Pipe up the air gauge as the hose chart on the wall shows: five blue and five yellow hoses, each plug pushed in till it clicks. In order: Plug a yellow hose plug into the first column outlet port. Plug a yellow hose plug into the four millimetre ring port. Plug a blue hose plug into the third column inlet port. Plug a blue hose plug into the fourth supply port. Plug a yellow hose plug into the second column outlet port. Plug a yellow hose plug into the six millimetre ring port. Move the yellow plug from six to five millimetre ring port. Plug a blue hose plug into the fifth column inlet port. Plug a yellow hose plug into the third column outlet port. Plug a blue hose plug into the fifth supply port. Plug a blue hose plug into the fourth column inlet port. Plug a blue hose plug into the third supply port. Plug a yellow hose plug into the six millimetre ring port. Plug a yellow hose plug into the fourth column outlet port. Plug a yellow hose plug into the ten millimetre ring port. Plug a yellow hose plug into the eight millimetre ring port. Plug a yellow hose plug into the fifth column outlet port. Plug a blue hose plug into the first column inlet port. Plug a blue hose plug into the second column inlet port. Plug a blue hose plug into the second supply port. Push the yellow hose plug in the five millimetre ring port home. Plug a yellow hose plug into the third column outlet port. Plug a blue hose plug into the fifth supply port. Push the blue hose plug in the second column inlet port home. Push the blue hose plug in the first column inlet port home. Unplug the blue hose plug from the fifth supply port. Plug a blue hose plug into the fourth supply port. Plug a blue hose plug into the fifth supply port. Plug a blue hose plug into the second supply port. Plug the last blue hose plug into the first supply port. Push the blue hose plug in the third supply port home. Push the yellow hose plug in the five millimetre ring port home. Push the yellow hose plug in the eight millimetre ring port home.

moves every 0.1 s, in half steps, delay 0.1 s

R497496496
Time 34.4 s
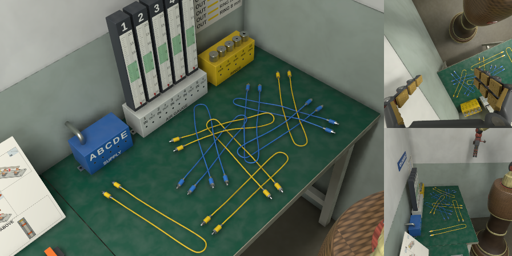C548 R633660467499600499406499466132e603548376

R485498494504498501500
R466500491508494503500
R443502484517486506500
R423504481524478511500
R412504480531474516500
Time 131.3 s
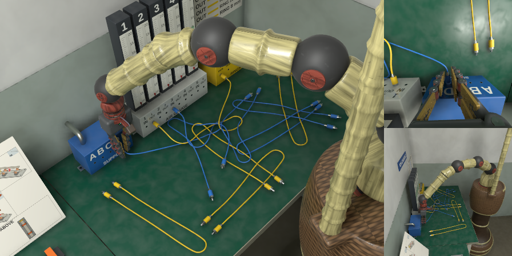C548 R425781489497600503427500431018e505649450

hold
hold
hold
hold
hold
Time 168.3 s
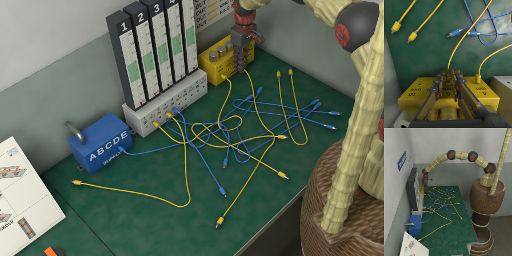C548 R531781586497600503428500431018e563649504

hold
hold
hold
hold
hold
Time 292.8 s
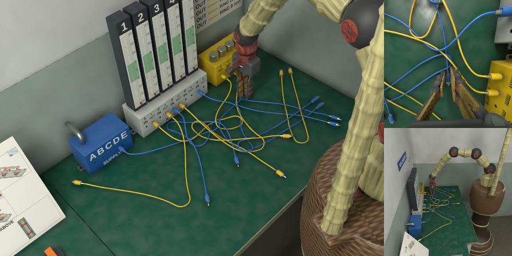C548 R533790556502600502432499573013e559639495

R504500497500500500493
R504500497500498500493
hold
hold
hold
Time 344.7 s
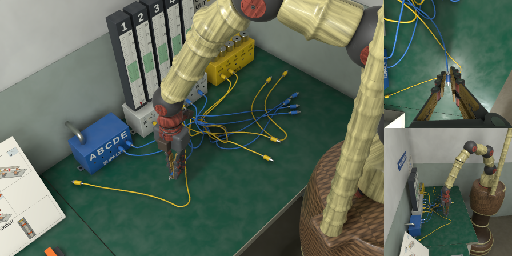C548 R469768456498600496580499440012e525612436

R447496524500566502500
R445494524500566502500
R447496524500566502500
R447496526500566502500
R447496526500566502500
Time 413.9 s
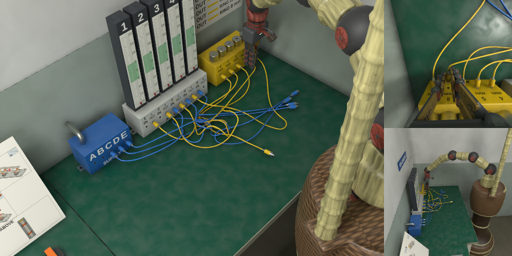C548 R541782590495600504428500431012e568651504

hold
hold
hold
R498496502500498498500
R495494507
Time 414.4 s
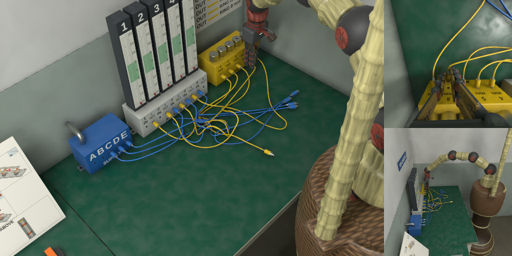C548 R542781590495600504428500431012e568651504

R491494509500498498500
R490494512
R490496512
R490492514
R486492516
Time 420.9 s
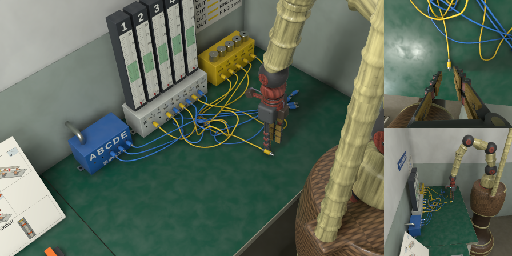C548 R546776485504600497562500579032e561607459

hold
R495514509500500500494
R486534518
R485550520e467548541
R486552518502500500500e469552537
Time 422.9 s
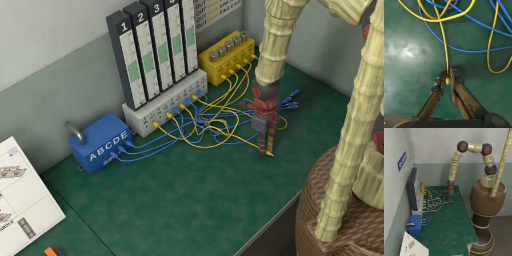C548 R543791489504600497562499579012e554620468

R501472504
R497448508500498500500
R494432515500488500500
R490432518500476500500
R484436527500460500500
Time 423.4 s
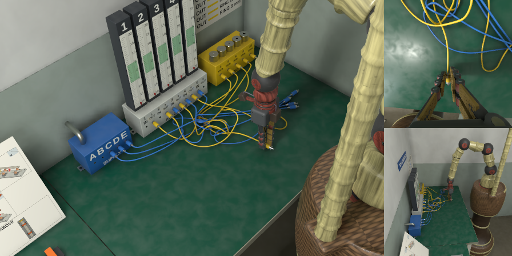C548 R542782491504600498559499581012e556613465

R479444535500446498500
R474456544498436498500
R472466548500434498500
R472478548500434500500
R472486546500434500500
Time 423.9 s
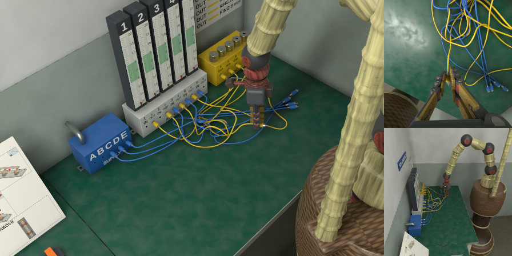C548 R535769501506600500512500599012e557606462

R472492546500432500500
R472494546502432500500
R472496546502432500500
R474496544502430500500
R476496544502430500500
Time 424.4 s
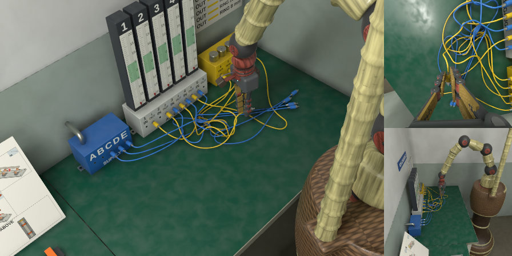C548 R527767514505600503451500587012e554609466

R474496544502430500500
R474496544500430500500
R474496544500432500500
R474496546502432502500
R474498546502432502500
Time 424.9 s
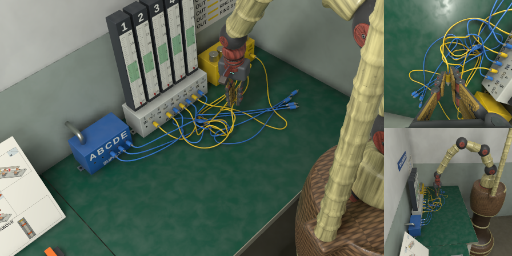C548 R520767526503600505408501539012e551613471

R472496546502432500500
R470498547500432500500
R468502549502432500500
R469508551502434502500
R468516549502436502500
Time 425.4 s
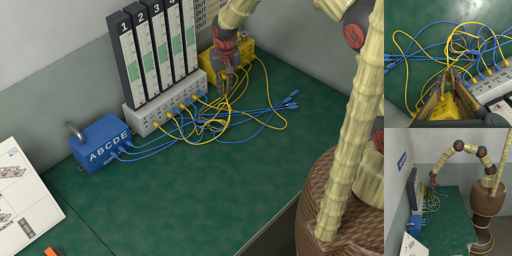C548 R511768540499600506403500476012e549619477

R470524547502440502500
R475534538502452502500
R480538529502466502500
R486538518
R490530512502496502500
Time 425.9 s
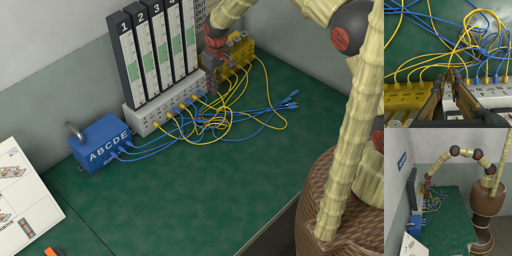C548 R503777551495600504426500433012e546632485

R495516505
hold
R504496499500500500500
hold
hold
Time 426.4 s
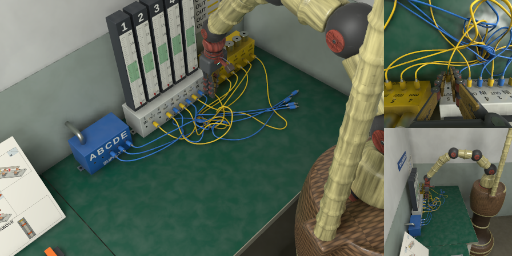C548 R502781553495600505427500432012e544637486

hold
R502496498
hold
hold
hold
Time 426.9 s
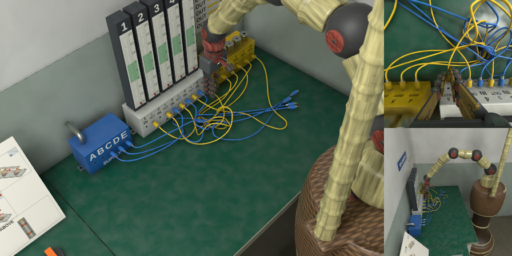C548 R502781553495600505427500432012e544637486

hold
hold
hold
hold
hold
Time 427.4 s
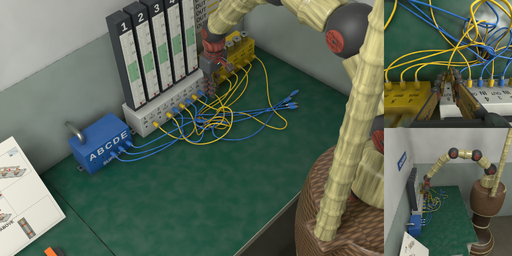C548 R502781553495600505427500432012e544637486

hold
R499496504500496500500
R495494509500494500500
R491496511
R491496511
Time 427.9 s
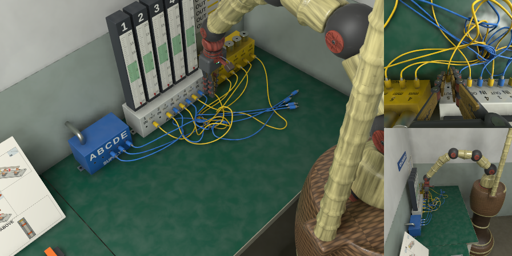C548 R501781554495600505429500430012e544638487

R491496509
R488490514
R486490518
R483490521
hold
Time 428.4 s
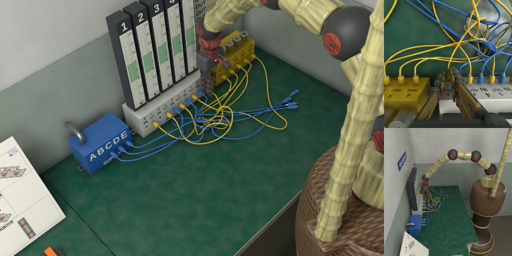C548 R499781556496600503429499430012e543641488

R490490514
R499492504
R506494497
R505494495
R505494495
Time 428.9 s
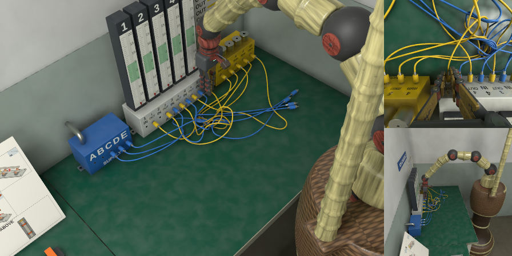C548 R499782557495600504429500430012e543641488

hold
hold
hold
hold
hold
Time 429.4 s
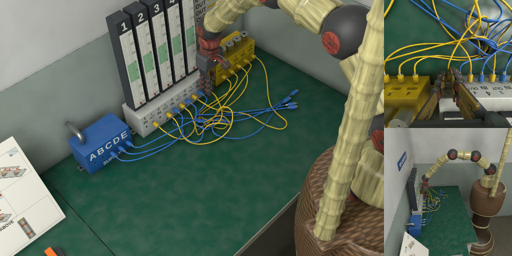C548 R499782557495600505429500430012e543640487

R505494495500500500510
R505494495500500500506
hold
hold
hold
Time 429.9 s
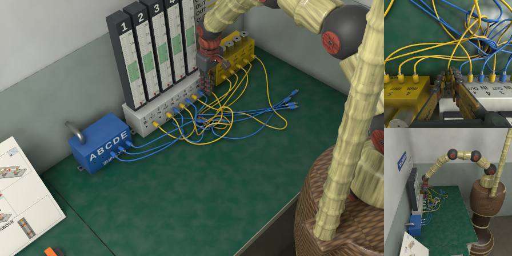C548 R499782557495600505429500430013e543640487

hold
hold
hold
hold
hold
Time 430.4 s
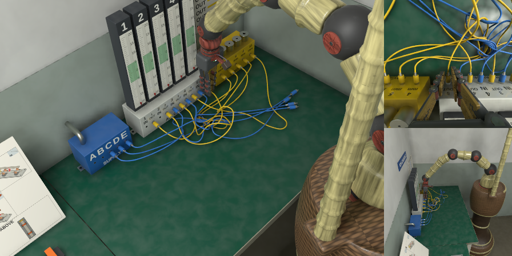C548 R499781557495600505429500430018e543640487

hold
R506470499
R512444500500500500514
R529430502500508500500
R548438499498520500500
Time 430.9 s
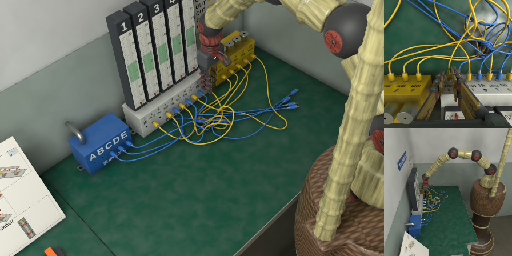C548 R500776557495600505429500430018e544635486

R571456500498534500500
R587474502500546500500
R593488501500554498500
R589492502498556498500
R587496500498558500500
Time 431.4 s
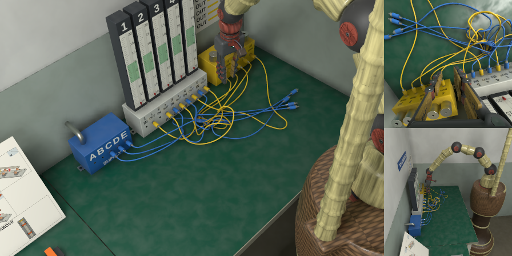C548 R519766557497600506409500458032e555624485

R587498502500558500500
R585498500500560498500
R583496502498560498500
R585496500498560500500
R587496502500560500500
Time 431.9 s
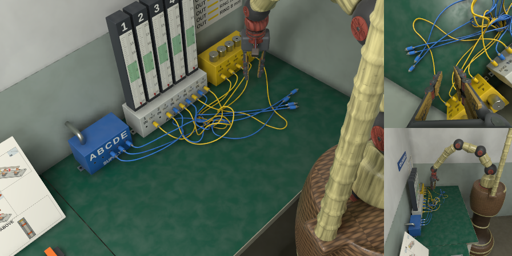C548 R541766557500600506401500512032e566620486

R587496502500558500500
R587498502500556500500
R591500499500554500500
R591504499500552498500
R583516500500542498500
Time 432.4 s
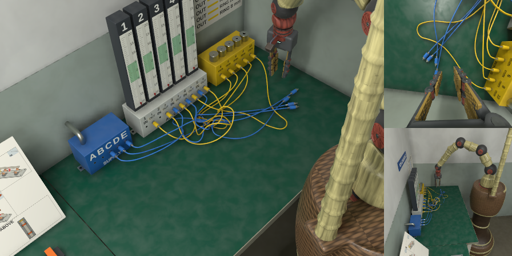C548 R565766558502600505422499562032e578617487

R567528501500530500500
R540538498500518500500
R518536499
R504524497
hold
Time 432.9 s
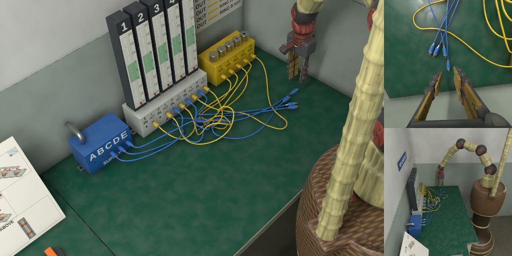C548 R580775558503600503440500580032e585623491

hold
hold
hold
hold
hold
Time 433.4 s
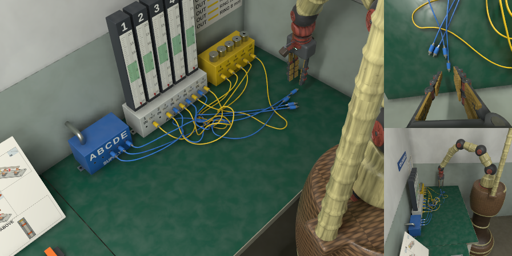C548 R580776558504600503439500580032e585623492

R498498498
hold
hold
hold
R493514493500500500494
R486534488
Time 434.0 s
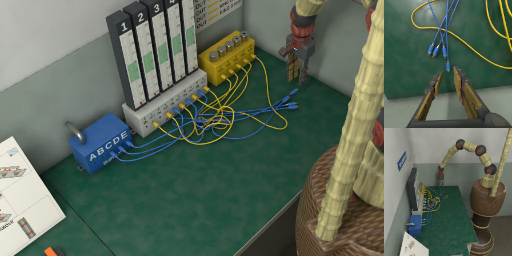C548 R579776558504600504439500580032e585623492

R482550486
R484552490500498500500
R491544493
R497530496
R500512498
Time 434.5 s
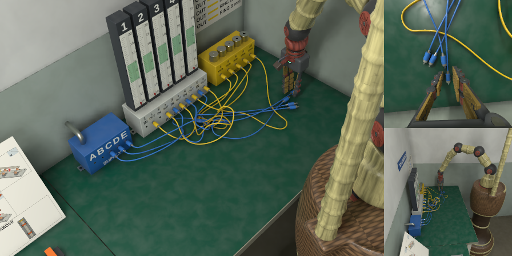C548 R575789556504600503439501579026e582632495

R501502496
hold
R502498498500500500474
R500498498
hold
hold
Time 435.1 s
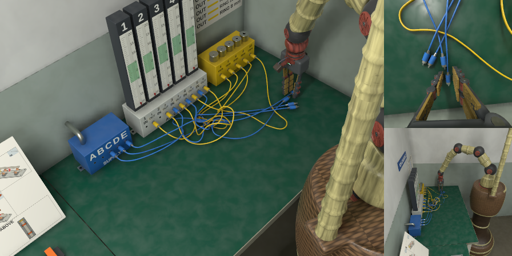C548 R576791556504600503439500579026e582634496

hold
hold
hold
hold
hold
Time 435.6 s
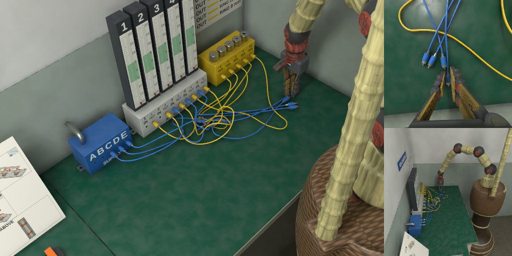C548 R575791556504600503439500579013e582634496

hold
hold
hold
R497472496
R489446493
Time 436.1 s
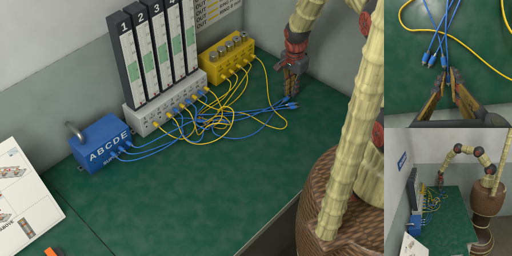C548 R575790556504600503439500579012e582634496

R476418487500494500500
R462410477498486500500
R442418472500478500500
R422438464498470500500
R409464458498466498500
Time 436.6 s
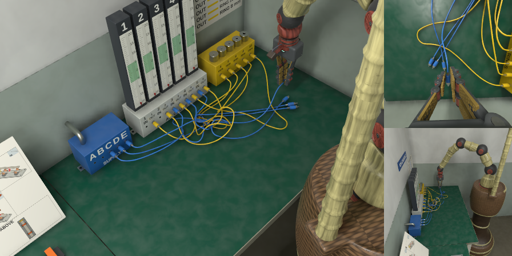C548 R565770551503600504429499571012e578619487

R405482455498466500500
R405494453498464500500
R407496455500462502500
R409498454500462502500
R409496454498460502500
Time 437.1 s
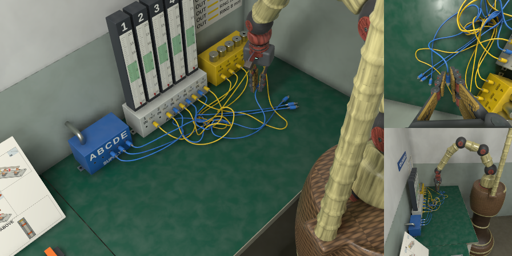C548 R539767539503600505410501543012e564614479

R411496454498460502500
R411498456498460502500
R411498456500458502500
R411496458500458500500
R411496456500458500500
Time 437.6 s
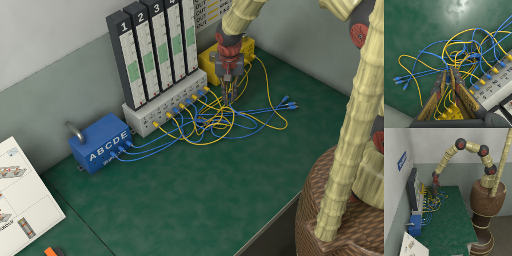C548 R514767528501600505400501506012e550614472

R411496456498460502500
R409496456498460502500
R411496456498460502500
R411498456500462502500
R409496456500462502500
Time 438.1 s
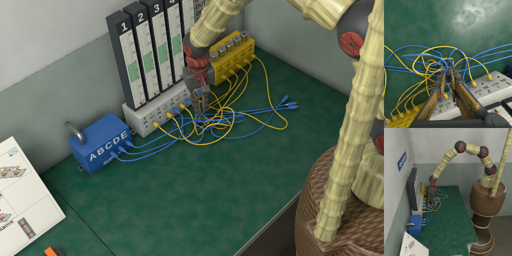C548 R489767516499600504405501468012e537617465

R407496455500464502500
R407498455498466502500
R405508459498468502500
R406520467500470502500
R425538482500476502500
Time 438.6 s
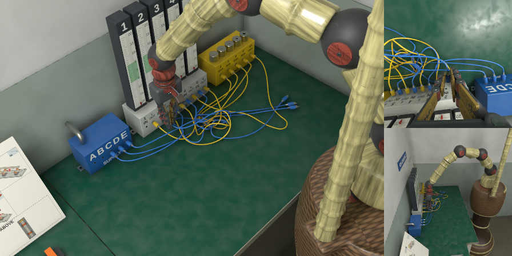C548 R462769505498600503421500439012e524623458

R445550500500484502500
R471548508500492502500
R487536510
R499516506
R502500502500500502500
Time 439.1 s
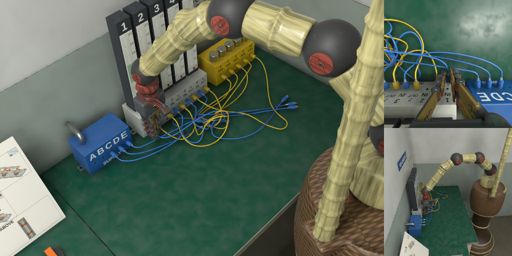C548 R451781506498600503428500431012e515638459

hold
hold
hold
R504498499
hold
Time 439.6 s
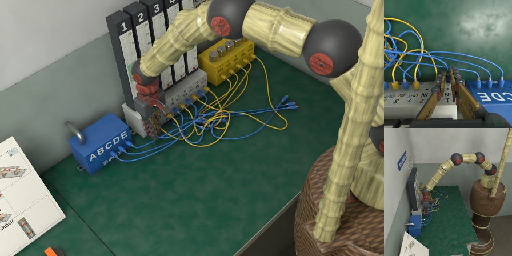C548 R451781506497600503428500431012e515639459

hold
hold
R499496506
R496496513500498502500
R494496513
R493496509
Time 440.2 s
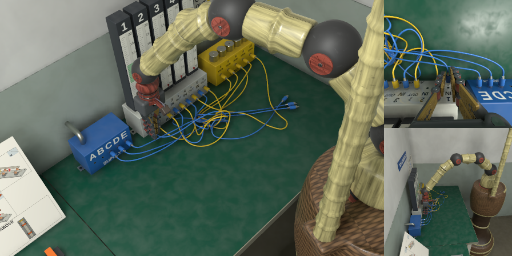C548 R450781507497600503428500431012e515639460

R491494509
R488492514
R486492518
R485490520
R484490518
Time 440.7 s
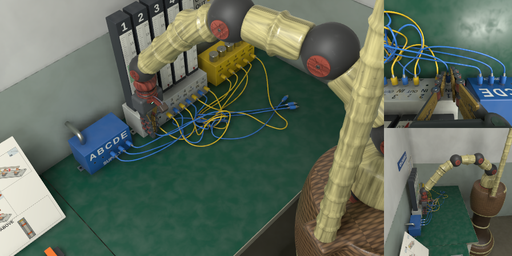C548 R449781509498600502428500430012e514642461

R490492512
R499494504
R506496497
R505496495
hold
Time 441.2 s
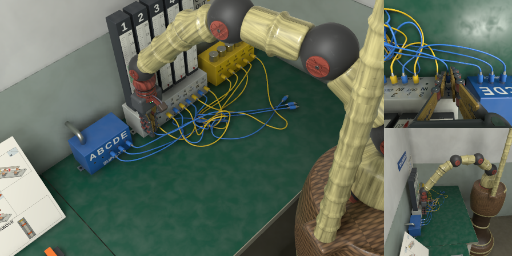C548 R448781510497600503428499430012e514642461

hold
R506496497500502500510
R506496497500502500506
hold
hold
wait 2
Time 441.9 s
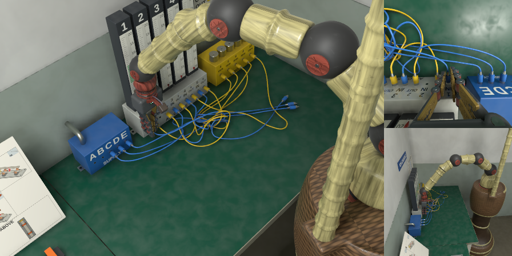C548 R448782510496600503428499431012e515641461

hold
hold
hold
hold
R506470499
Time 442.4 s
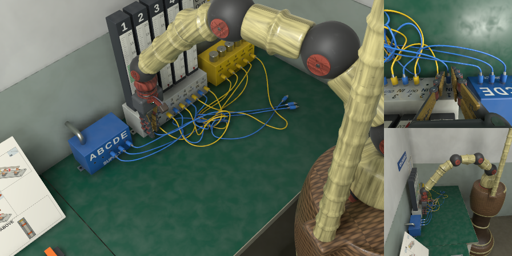C548 R448782510496600503428499431018e515641461

R512444500502500500514
R531428506502508500500
R556434510500518500500
R577452517498530500500
R594474523498538500500
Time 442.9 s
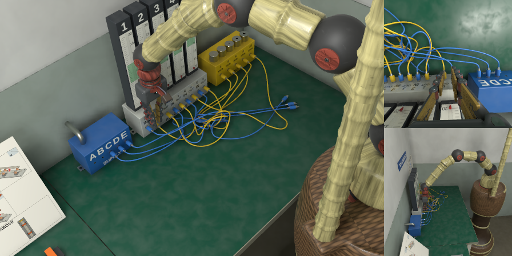C548 R454769511496600504424500436020e520629460

R600490522500542498500
R600494522500546498500
R596496521500548500500
R596496519500550500500
R594496519500550498500
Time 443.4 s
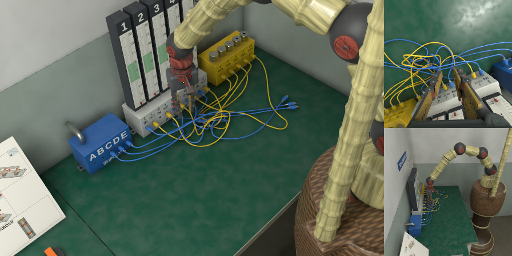C548 R480766517498600505404499471032e533619463

R592496519500552498500
R592496519500552500500
R592496519500552500500
R590496520500552498500
R590498520500554498500
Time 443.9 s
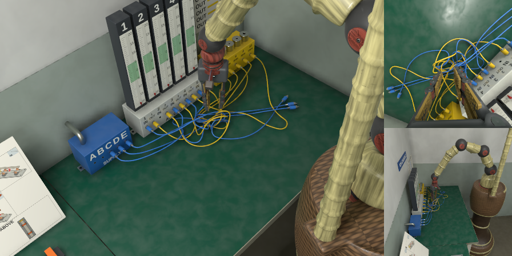C548 R505766522500600505402499519032e545614467

R592498519500554498500
R592496519500552500500
R592496519500552500500
R592496519500552498500
R592496519500550498500
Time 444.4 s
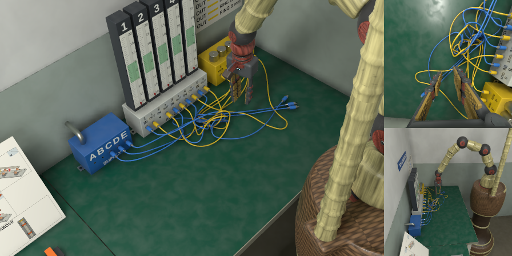C548 R529766527502600504424499564032e557611472

R592496519502550498500
R596496521502550500500
R598498521500548500500
R600500520500544498500
R600504520500542498500
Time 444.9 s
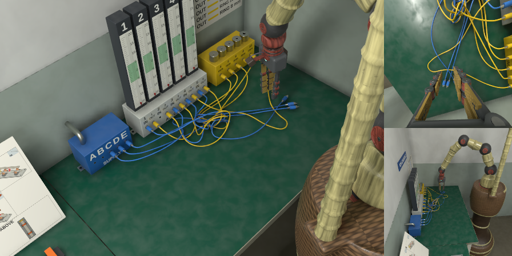C548 R554766533504600502461500592032e571610476

R592514519500534498500
R577528515500526498500
R548538509502516498500
R519540503
R502524500
